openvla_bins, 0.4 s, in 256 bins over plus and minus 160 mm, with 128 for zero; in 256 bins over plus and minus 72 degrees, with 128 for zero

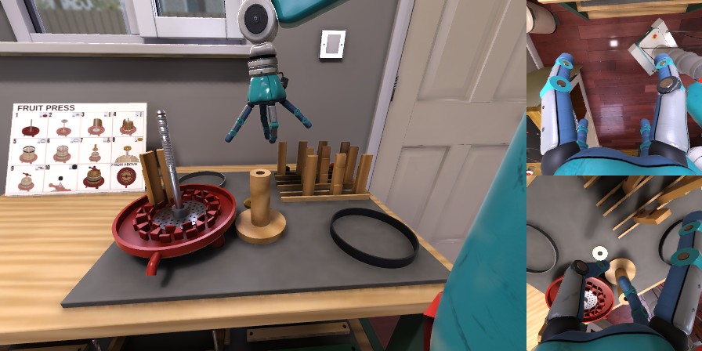R 15 -91 462, 11 90 43, 24 40 -89, 21, tips 0 -18 123, 96 0 108, 0 17 123, -95 0 110. L -441 -69 -105, 0 91 41, 70 -29 65, 126, tips 0 73 123, 73 0 123, 0 -73 123, -73 0 123. Base. Head -46 24. Camera 298, 0 -91 -41

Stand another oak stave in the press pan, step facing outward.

200 143 149 128 141 134 45 128 128 128 128 128 128 128 128 128 128 128 128 128 128 128 128 128 128 255 128 128 128 128 128 128 128 128 128 128 128 128 128 128 128 128 128
